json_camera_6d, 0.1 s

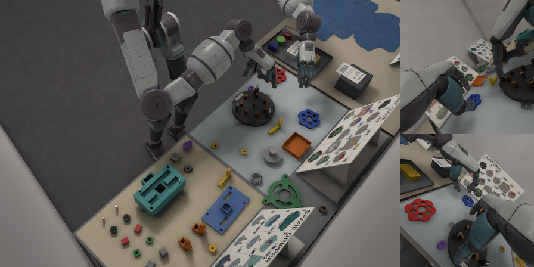R 254 -232 1710, -4 62 78, 88 40 -27, 80, tips 21 -10 153, 22 127 153, 9 54 93. L 432 -221 1702, -3 88 47, -1 -47 88, 30, tips 21 -33 153, 30 -83 155, 6 -83 155. Base. Camera 2249, 3 -56 -83
{"right": {"position": [0.254, -0.232, 1.710], "rotation": [0.482, -0.675, 0.559, 0.876, 0.397, -0.275], "gripper": 0.080, "thumb": [0.021, -0.010, 0.153], "index": [0.022, 0.127, 0.153], "middle": [0.009, 0.054, 0.093]}, "left": {"position": [0.432, -0.221, 1.702], "rotation": [-0.999, -0.024, -0.022, -0.008, -0.467, 0.884], "gripper": 0.030, "thumb": [0.021, -0.033, 0.153], "index": [0.030, -0.083, 0.155], "middle": [0.006, -0.083, 0.155]}, "base": [0.000, 0.000, 0.000]}

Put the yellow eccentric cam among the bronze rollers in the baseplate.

{"right": {"position": [0.254, -0.232, 1.710], "rotation": [0.481, -0.675, 0.559, 0.876, 0.397, -0.275], "gripper": 0.084, "thumb": [0.021, -0.014, 0.151], "index": [0.021, 0.129, 0.153], "middle": [0.009, 0.054, 0.093]}, "left": {"position": [0.432, -0.221, 1.702], "rotation": [-0.999, -0.024, -0.022, -0.008, -0.467, 0.884], "gripper": 0.030, "thumb": [0.021, -0.032, 0.153], "index": [0.030, -0.084, 0.155], "middle": [0.006, -0.083, 0.155]}, "base": [0.000, 0.000, 0.000]}
